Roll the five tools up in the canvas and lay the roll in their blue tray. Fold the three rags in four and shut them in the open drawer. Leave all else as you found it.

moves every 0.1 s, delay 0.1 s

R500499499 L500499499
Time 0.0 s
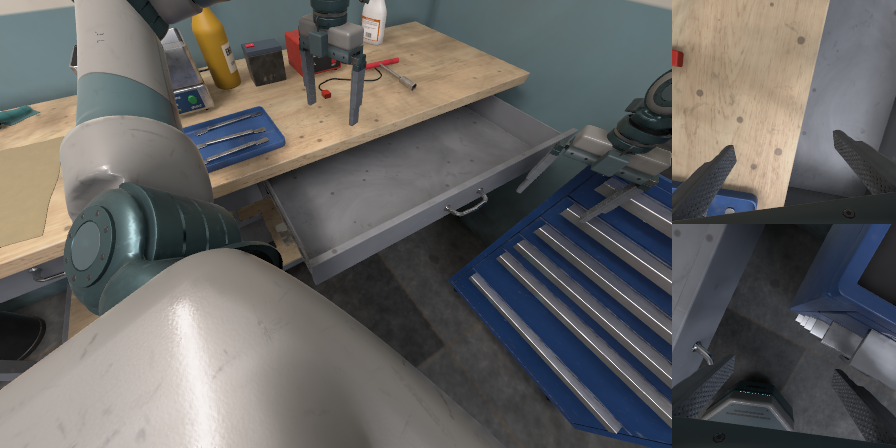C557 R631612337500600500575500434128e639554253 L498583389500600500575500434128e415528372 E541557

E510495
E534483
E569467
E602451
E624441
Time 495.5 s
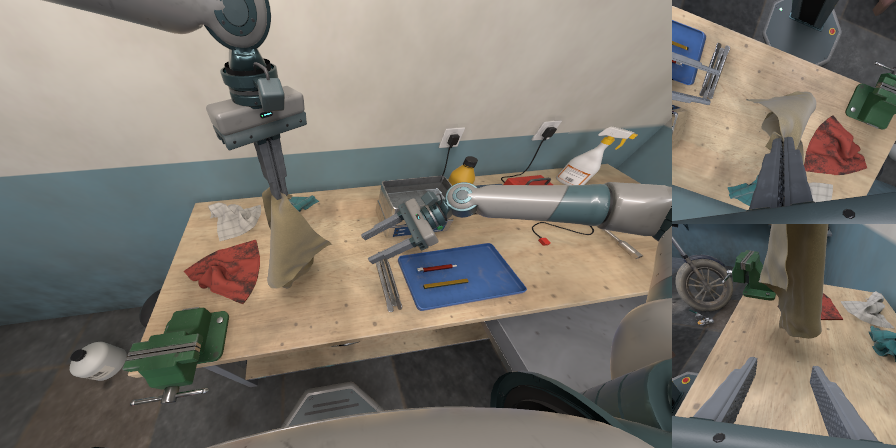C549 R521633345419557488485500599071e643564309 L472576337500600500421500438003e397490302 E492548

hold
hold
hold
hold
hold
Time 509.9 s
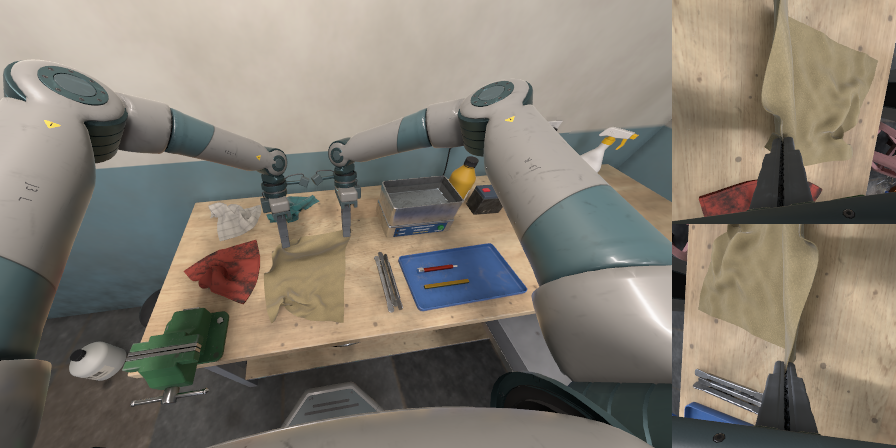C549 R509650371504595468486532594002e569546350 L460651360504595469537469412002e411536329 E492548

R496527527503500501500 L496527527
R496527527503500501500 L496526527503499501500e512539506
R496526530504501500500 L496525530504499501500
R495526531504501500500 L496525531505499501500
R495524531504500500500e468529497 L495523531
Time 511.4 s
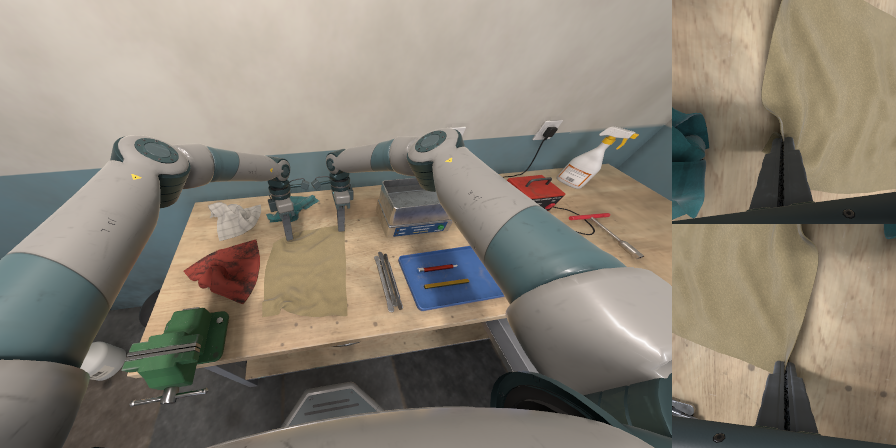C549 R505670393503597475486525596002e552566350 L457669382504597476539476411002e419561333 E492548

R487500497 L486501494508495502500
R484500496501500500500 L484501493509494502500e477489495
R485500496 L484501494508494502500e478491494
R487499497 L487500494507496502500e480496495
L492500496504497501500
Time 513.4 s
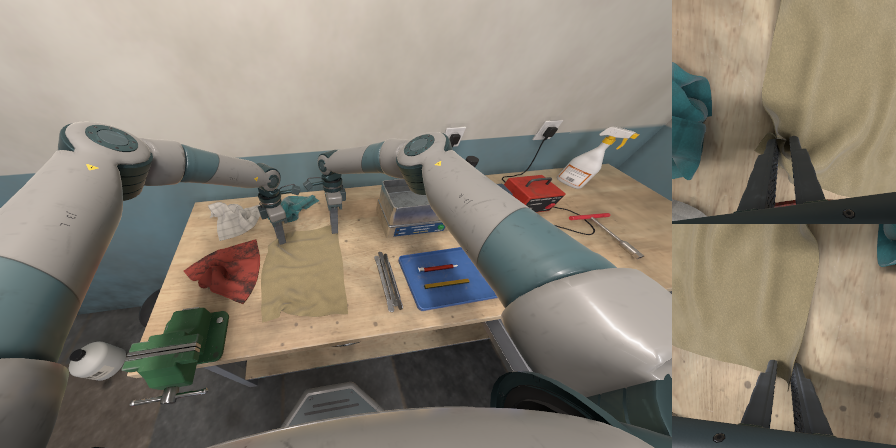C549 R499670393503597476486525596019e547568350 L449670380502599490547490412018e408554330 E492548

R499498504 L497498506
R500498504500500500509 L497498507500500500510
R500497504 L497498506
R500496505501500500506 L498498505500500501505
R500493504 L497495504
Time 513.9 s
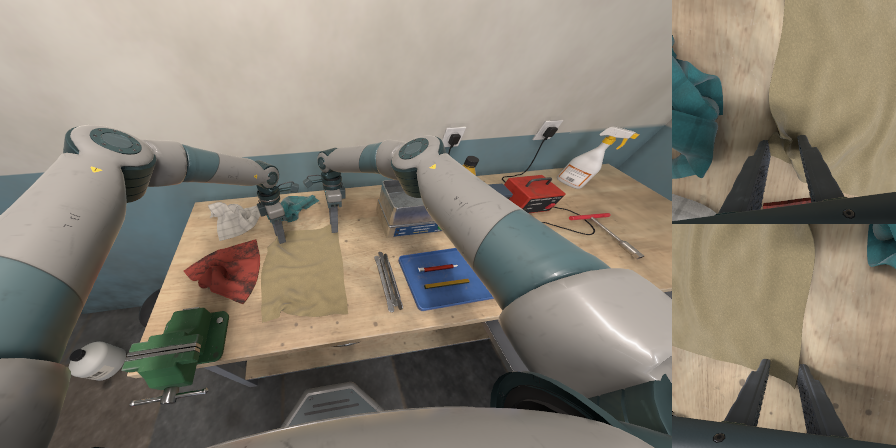C549 R499670395503597475486525596037e544569349 L448670383502599489547490412037e408555330 E492548

R500489504502500500503 L497491503500500500504
R501481504503500501500 L496482503
R502474504504500501504 L496474502501500500503
R503469503505500501500e511476505 L496468501
R504470502505500501500e513474503 L496467499
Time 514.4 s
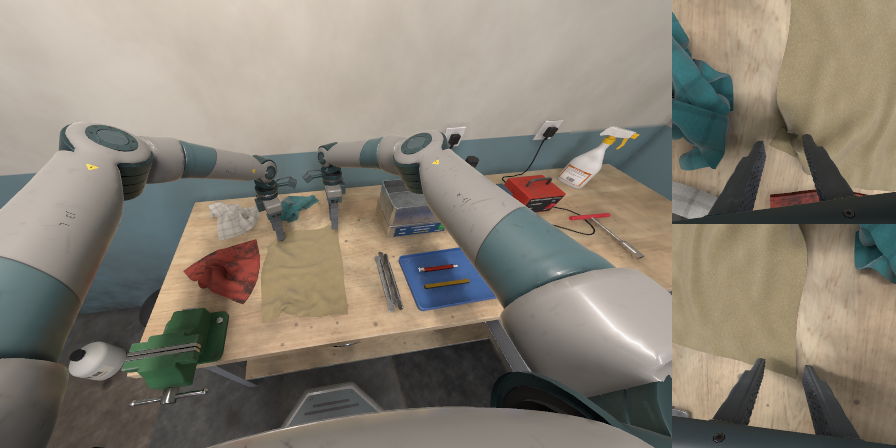C549 R498665397503598478486522596050e546566350 L447666385502599489547490412049e408553330 E492548

R506475499505499501500e513475503 L496470498500501500500
R507481496504498501504 L495473496500503499500
R509485492504495501500 L496476493501506499500
R510487488504492501500 L495477490502509498500
R513488484504489502500 L496478486503513498500
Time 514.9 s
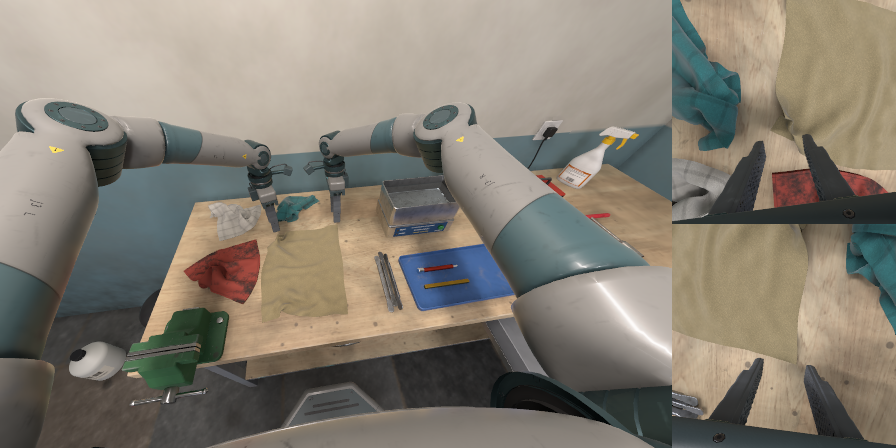C549 R500655398502599485483515597054e554554351 L445654385502600490545491411049e403544328 E492548

R515488481504486502503 L495477484503515497500
R516489478504484502500 L496478482504518496500
R517490476504482502500 L496479480504520496500
R518490473504481502500 L495480479505522496500
R519491472504479502504e530483495 L495480477505523496500
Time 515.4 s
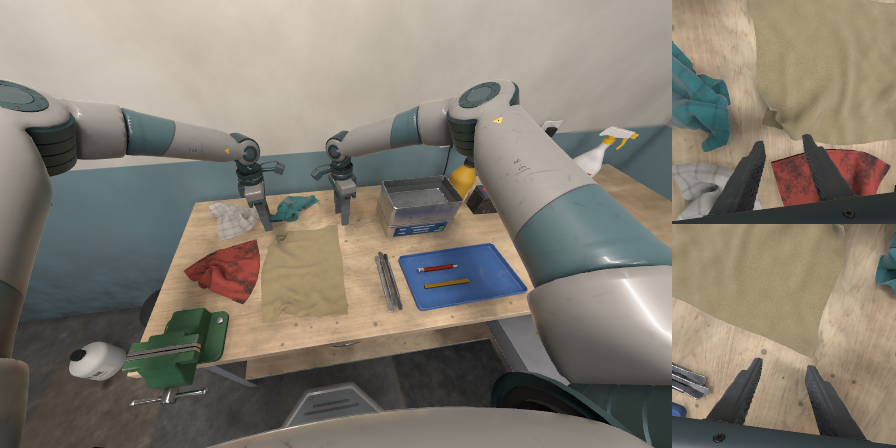C549 R506651391502600492464508593057e567545351 L443645379505600495524494403049e394536323 E492548

R520492470503478502500 L495481476505524495500
R521493469503478502500 L496482476505524495500
R520494469502479502500 L495483476504524496500
R520495470502479501504 L496483477504523497500
R520496471501480501500 L496484477504522497500
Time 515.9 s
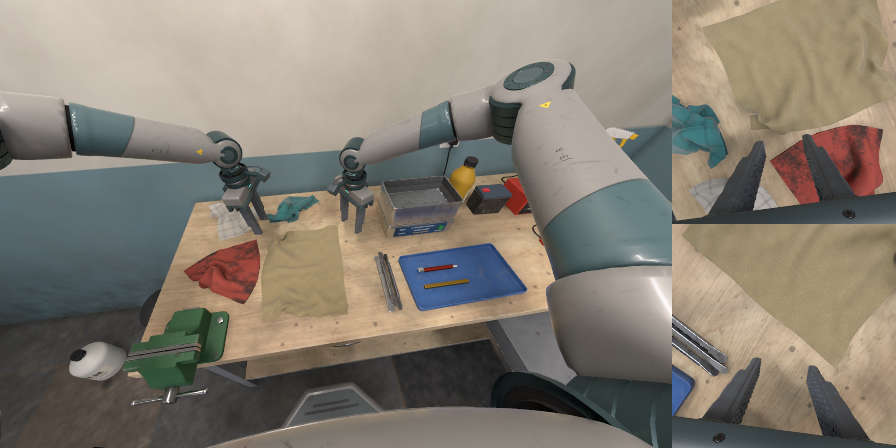C549 R514649379500600498437502578061e581538348 L440638370510599500489501401049e382531315 E492548

R520497472501480500500 L496485478504521497500
R519499473500481500500e528506493 L495486479504520497500
R519500473500481500500e529513493 L496487479503519498500
R520502472500481500500e528516493 L495488479503518499500
R521503472500480500503e526509492 L496488478503519499500
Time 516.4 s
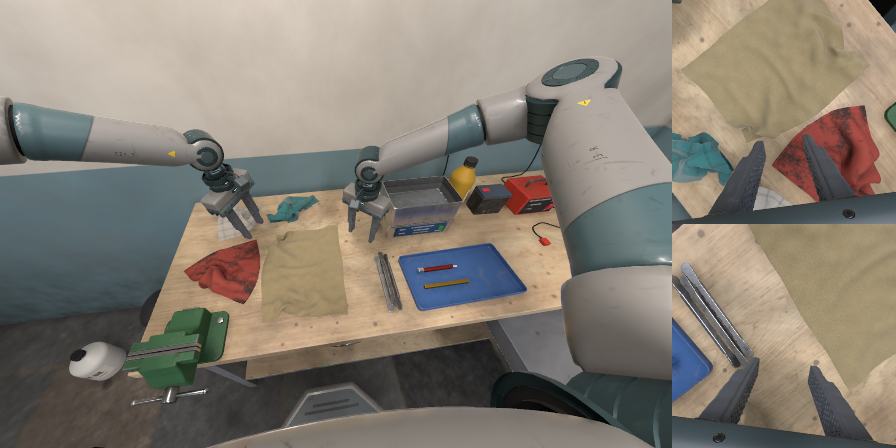C549 R521648369500600500419500559065e592538345 L439633362514599502463507408049e372529307 E492548

R522505470500479500500e522505492 L496488477504520499500
R522506470500478500500 L495488476504521498500
R522507468499477500500 L495489476504521498500
R522508469499477500500e526517490 L495489477503520498500
R521508470499478500500e528517489 L496490478503520499500
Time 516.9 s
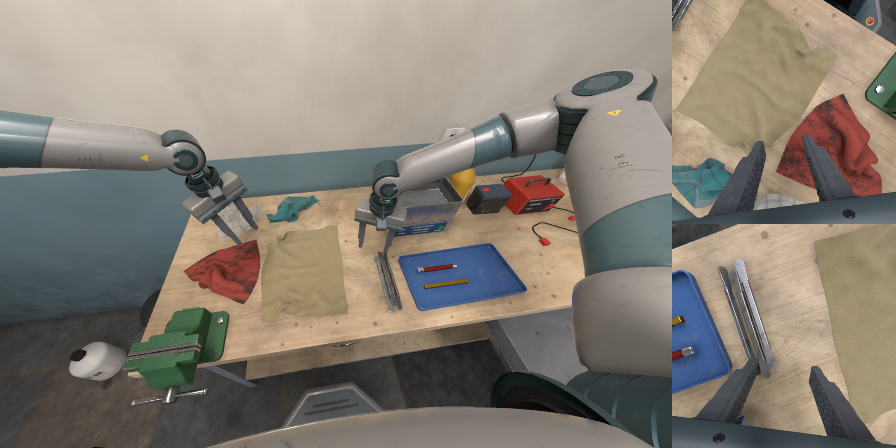C549 R531650356500600500404500529068e603540341 L436628353517598503436514424049e364528299 E492548

R521508472500479500500e525516489 L497490479503519499500
R519508475500481500500 L498492481503517499500e490499487
R517507477500482500500 L497493482503515499500
R514505480500485500500 L497494485502513499500
R511504484500488500500e510510494 L498495488502511499500
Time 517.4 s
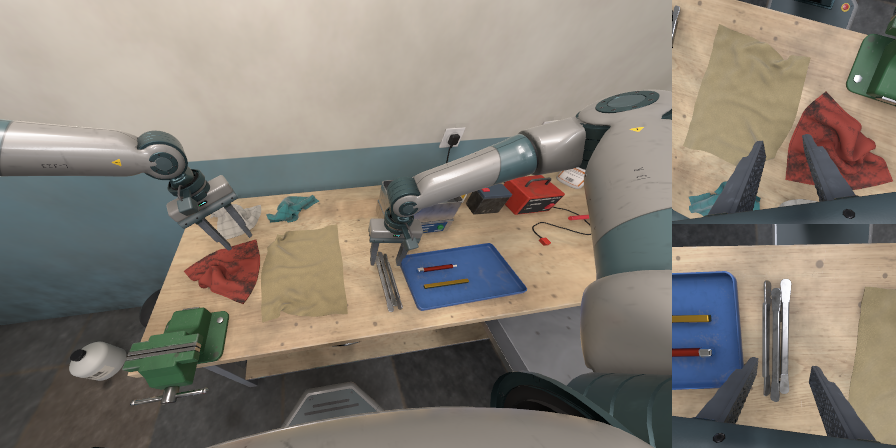C549 R539654345500600500400500500068e613545336 L435624345520598503419518444049e359528293 E492548

R507502490 L499496493
hold
L500499498500501500500
hold
hold
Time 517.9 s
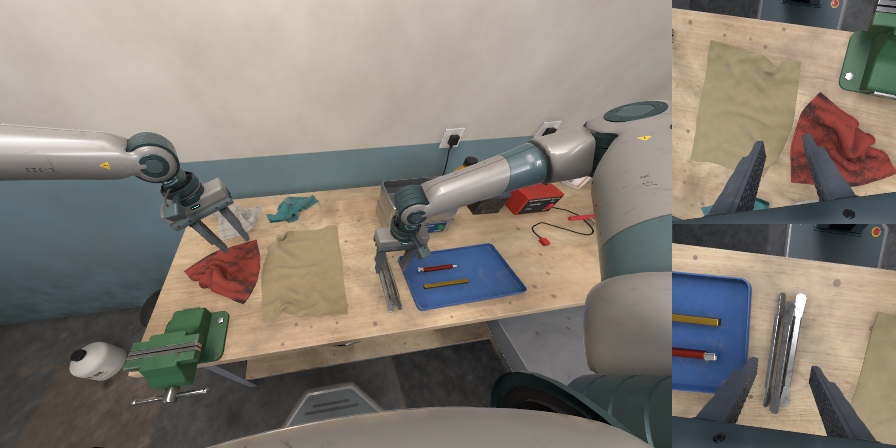C549 R542655341500600500401500489068e616547335 L434623342521598503414520453049e357528290 E492548

hold
hold
R501506498
R502513498500499500497
R503522498
R503526499500499500497
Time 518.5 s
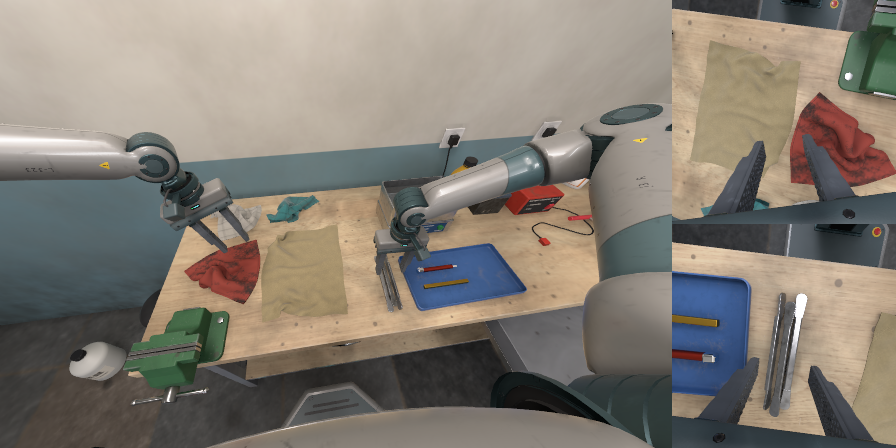C549 R542657341500600499401500489065e616549335 L434623342521598503414520453049e357528290 E492548

R503528498e499526501 Le501502502
R502527499500500500495e501531499
R501525498e500529499
R501522499
R501514499501500500500
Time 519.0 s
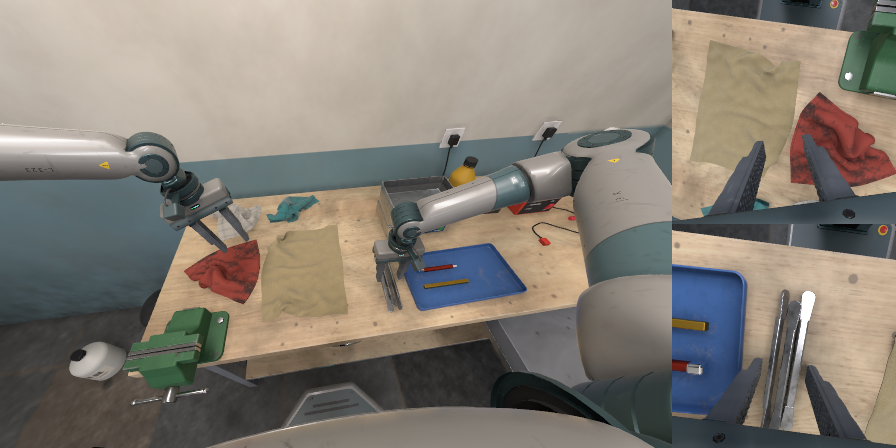C549 R543669341500600499401500488057e616559335 L434623342521598503414520453049e357528290 E492548

R500507499
hold
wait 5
R500499500
hold
hold
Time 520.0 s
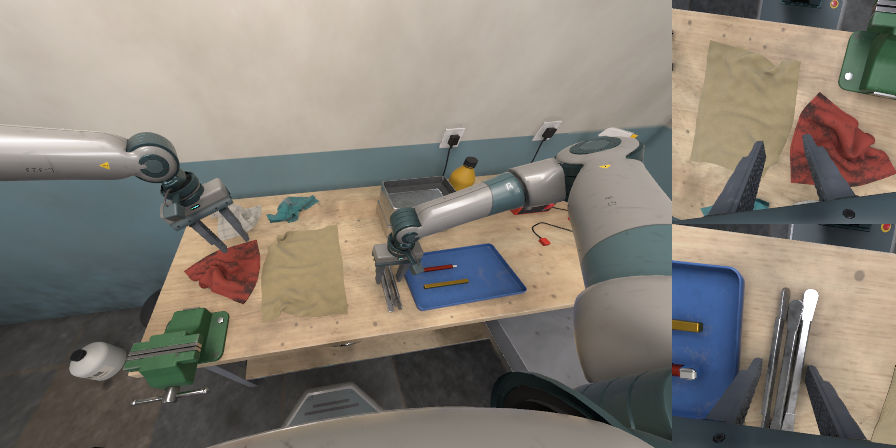C549 R543672341500600500401500488057e616562335 L434623342521598503414520453049e357528290 E492548

hold
R500499499500500500495
hold
R500499499500500500495
hold
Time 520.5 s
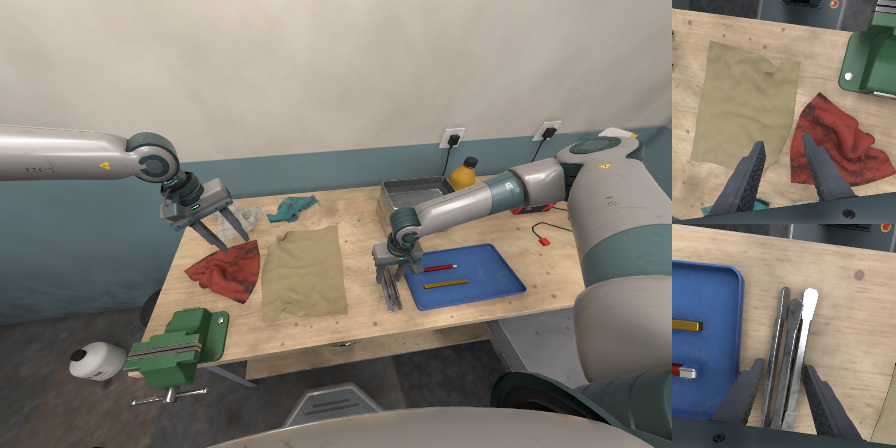C549 R543672341500600499401500488047e616562335 L434623342521598503414520453049e357528290 E492548

hold
hold
R500500499500500500495
hold
R500500499500500500495
hold
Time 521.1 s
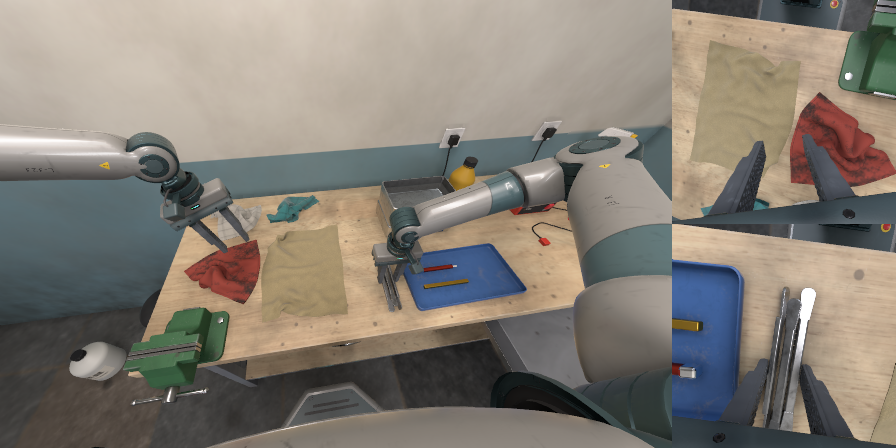C549 R543672341500600499401500488043e616562335 L434623342521598503414520453049e357528290 E492548

R501500499500500500495
hold
R501500499500500500495
hold
hold
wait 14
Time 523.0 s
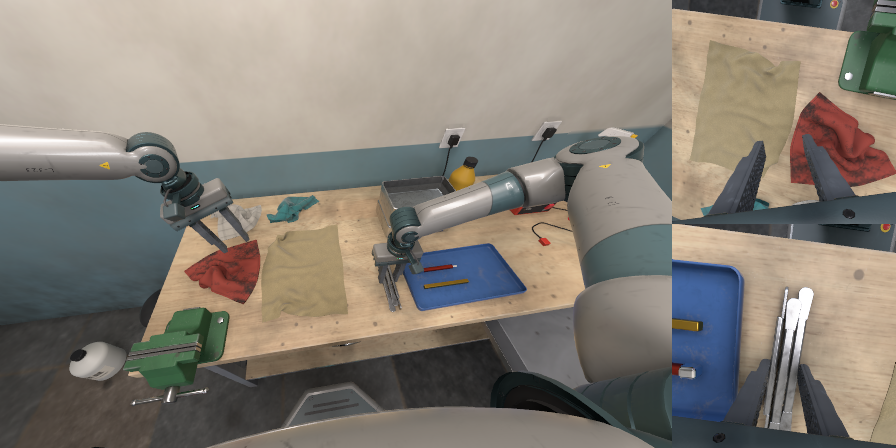C549 R543672341500600499401500488038e616562335 L434623342521598503414520453049e357528290 E492548

hold
hold
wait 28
R499496498
R497492498
R496488498
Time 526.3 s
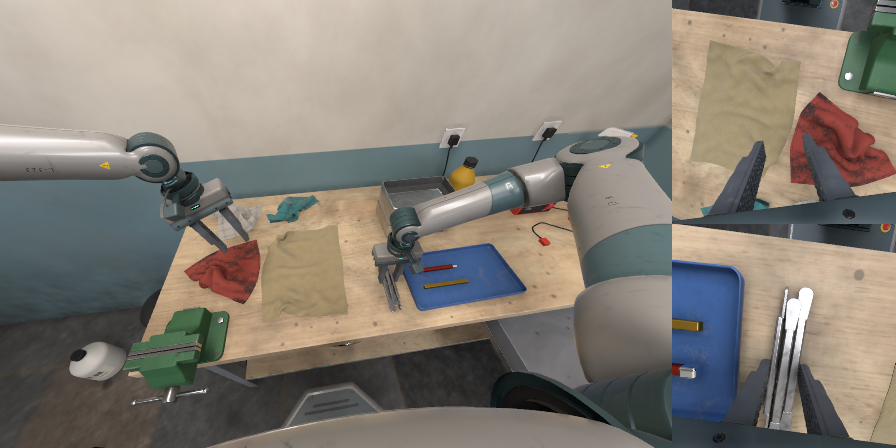C549 R543672341500600499401500488038e616562335 L434623342521598503414520453049e357528290 E492548

R495487499
R497490498
hold
hold
hold
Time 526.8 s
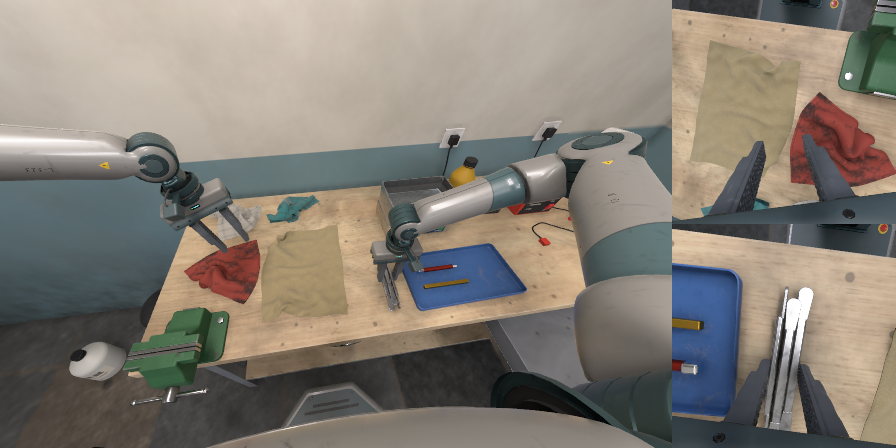C549 R541669341500600499401500488038e615560335 L434623342521598503414520453049e357528290 E492548

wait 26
R495496499500503500500
R490495499500507500500
R484494500500512500500
R481494500501514500500
R479493500501516500500
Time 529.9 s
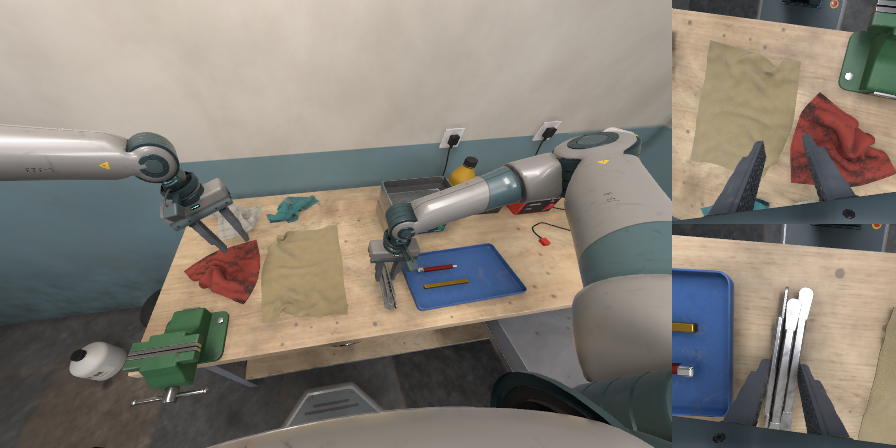C549 R539668341500600499400500495038e613560337 L434623342521598503414520453049e357528290 E492548

R478493499500517500500
R476493499500519500500
R475493499500520500500
R473493499500521500500
R472492499500521500500
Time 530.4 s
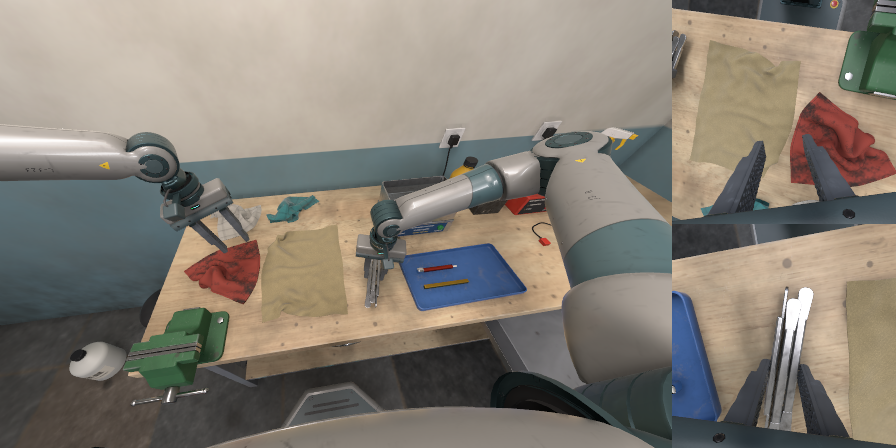C549 R530666341500600499402501520038e606562340 L434623342521598503414520453049e357528290 E492548

R472492499500521500500
R472493499500520500500
R472494499500520500500e473502510
R471495499501519500500
R472496499501519500500
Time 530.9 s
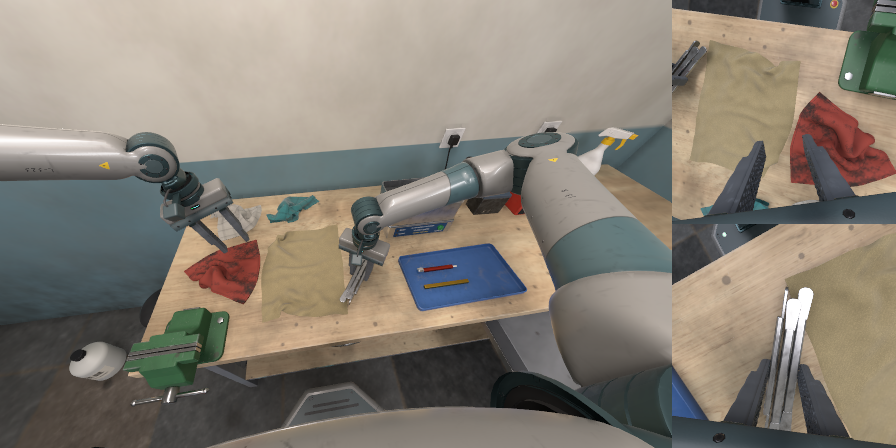C549 R518664341500600499413501549038e596564345 L434623342521598503414520453049e357528290 E492548

R472497498501518500500
R471497498500519501500
R470498498500520501500
R469498498500522501500
R467499498500523500500
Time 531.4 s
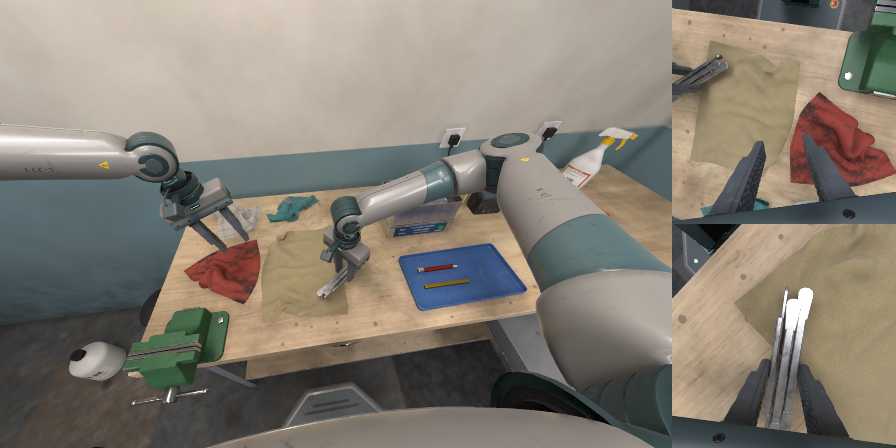C549 R507663341500600499427501569038e585566348 L434623342521598503414520453049e357528290 E492548

R465499498500523500500
R464499498500523500500
R465500498501523500500
R466501497501523500500e467509502
R468501497501521501500e468508501
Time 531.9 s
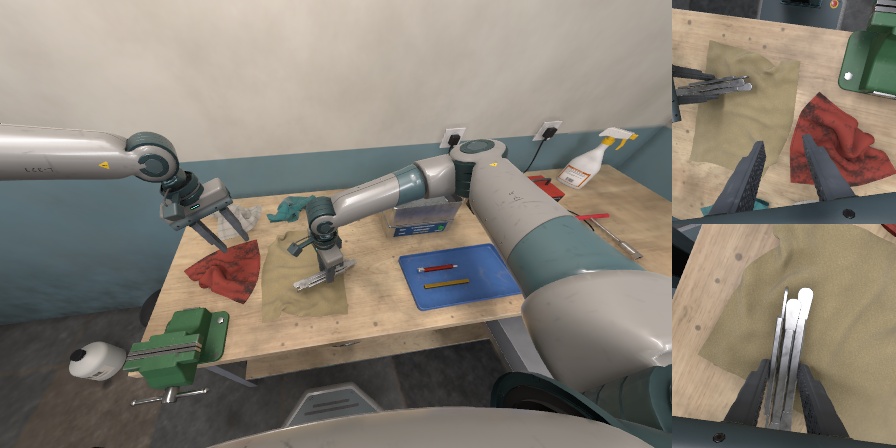C549 R491664341500600499457501590038e572571350 L434623342521598503414520453049e357528290 E492548

R470501498500519501500e472505501
R473501497500516501500e474506500
R476502498500514500500e476508499
R480502497500510500500e479509498
R484504498500507500500e484509498
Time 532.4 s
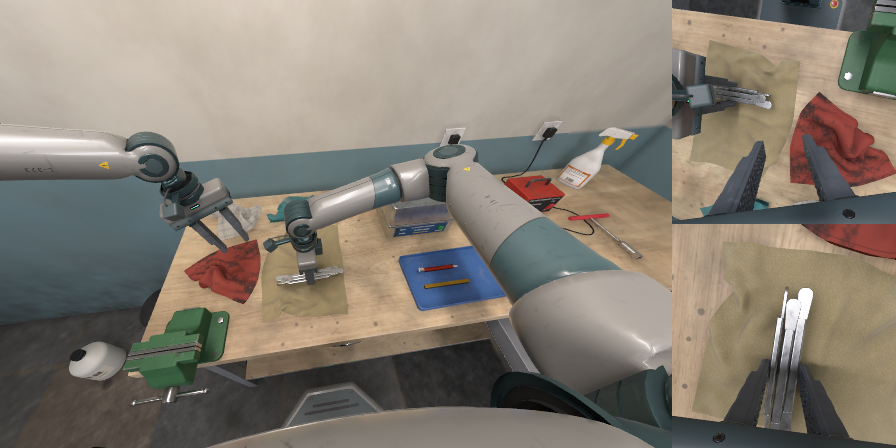C549 R479665340500600500483500599038e560574350 L434623342521598503414520453049e357528290 E492548

R489508498e488508498
R492512498
R496510498
hold
R501500499
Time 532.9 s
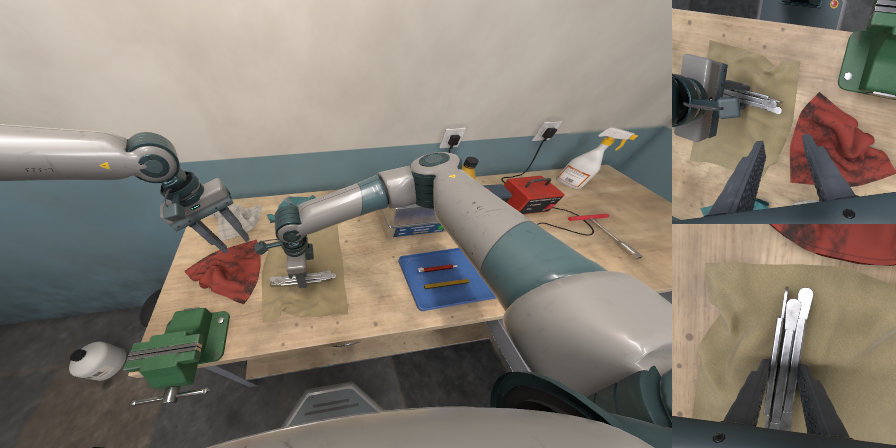C549 R473670340500600499489501599038e554578349 L434623342521598503414520453049e357528290 E492548

hold
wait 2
R501499499
R501500499
R501502499
R501502499
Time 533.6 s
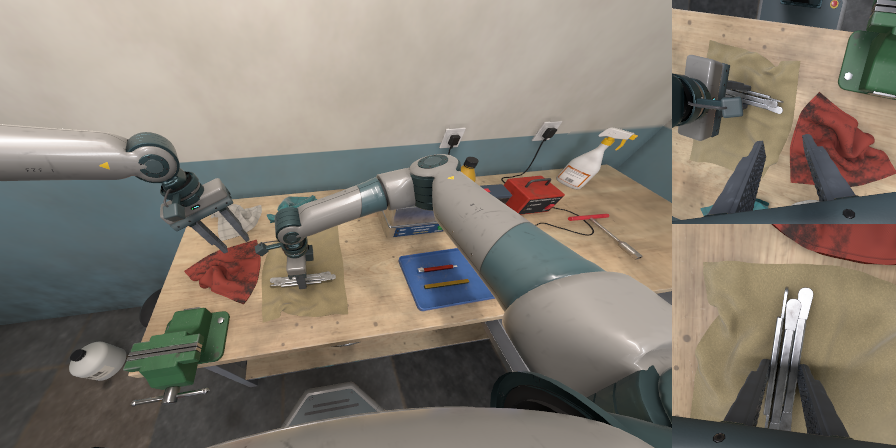C549 R473671340500600499489501599038e554578349 L434623342521598503414520453049e357528290 E492548

hold
hold
hold
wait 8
R501499499500500500474
hold
